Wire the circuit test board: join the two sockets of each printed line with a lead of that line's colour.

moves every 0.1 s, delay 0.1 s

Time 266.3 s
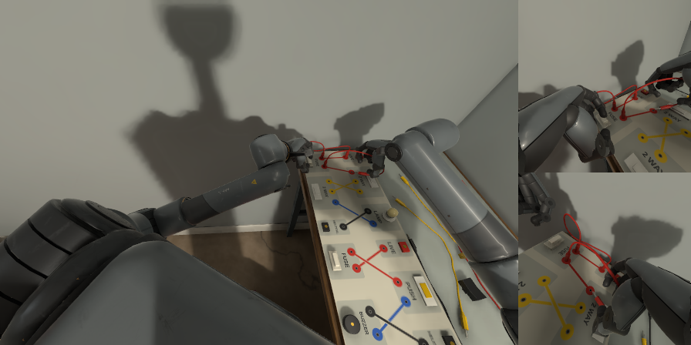C551 R584624354493599491495509599024t517519609i526574610m506544575r487541567e599589246 L537622356553585495480507402010t517472607i526435609m506457575r487460567e425613295 E528552

R486498484503504504500t500489511
R486496483504504504500i500505504
R488494483504504504500
R490488487503503504500t500498501
R493482492502503503500
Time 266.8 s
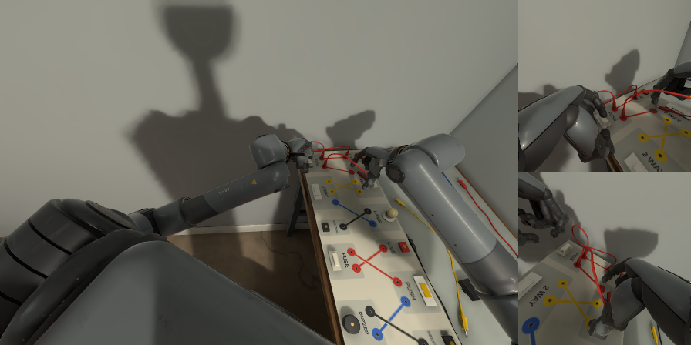C551 R577622346485599499502502600048t517503623i528591625m506544575r487541567e600595235 L537623356553585495480507402010t517472607i526435609m506457575r487460567e425613295 E528552

R496477496501502502500
R498475499
R499475501
R500478501
R499488501
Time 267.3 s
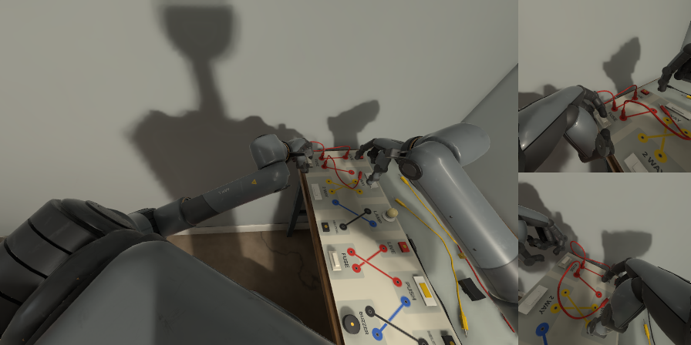C551 R576609344482598502504499600050t517501624i528592625m506544575r487541567e602592235 L537623356553585495480507402010t517472607i526435609m506457575r487460567e425613295 E528552

hold
hold
R499501499
R499501499500499499500 L498500500
R499501500501496499500 L496497501500502503500
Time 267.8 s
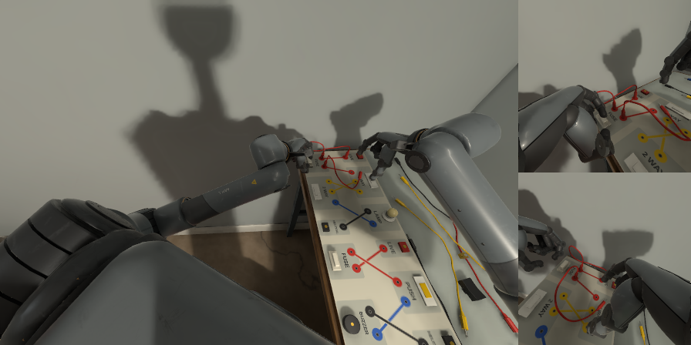C551 R576606344482598501504499600050t517501624i528592625m506544575r487541567e602591237 L537623356553585495480507402010t517472607i526435609m506457575r487460567e425613295 E528552

R499501502502492499500 L494493501500505506500
R501501504504488498500 L488489502500506509500
R503502506505486497500 L480485504500507511500
R503503508505485497500 L474484505501507512500
R504504510504485496500 L469484506501507511500
